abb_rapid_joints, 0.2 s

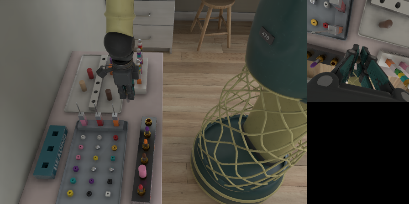R joints 132 8 19 119 -53 -25 83, 617 -114 120, -1 -1 -100, -42 -91 1, 7. Torso joints 673. Camera 716 446 796, -20 -57 -79, -94 34 0
MoveAbsJ [131.8,8.2,19.3,119.2,-53.4,-25.2,82.6], vmax, fine, tool0;
g_MoveTo 7.2;
Set_torso [672.6];

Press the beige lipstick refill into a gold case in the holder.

MoveAbsJ [132.3,3.5,21.8,120.7,-51.8,-23.5,86.7], vmax, fine, tool0;
g_MoveTo 0.0;
Set_torso [671.3];
